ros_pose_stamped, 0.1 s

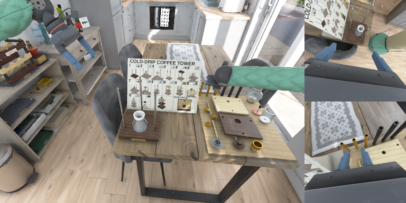R 837 -430 143, 67 -20 -71, -29 -96 0, 34. L 737 203 378, -10 -52 -85, -98 19 1, 110. Base. Camera 146 -9 648, 75 -7 -66, -9 -100 0
right_pose: {position: {x: 0.8366, y: -0.4304, z: 0.1432}, orientation: {x: 0.915, y: -0.135, z: 0.375, w: 0.056}}
right_gripper: {position: 0.0343}
left_pose: {position: {x: 0.7369, y: 0.2028, z: 0.3785}, orientation: {x: 0.613, y: -0.741, z: 0.174, w: 0.214}}
left_gripper: {position: 0.1100}
base: {forward: 0.0000, left: 0.0000, turn_left: 0.000}

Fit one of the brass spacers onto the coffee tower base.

right_pose: {position: {x: 0.8573, y: -0.4375, z: 0.1220}, orientation: {x: 0.915, y: -0.136, z: 0.376, w: 0.055}}
left_pose: {position: {x: 0.7375, y: 0.2030, z: 0.3783}, orientation: {x: 0.613, y: -0.741, z: 0.173, w: 0.214}}
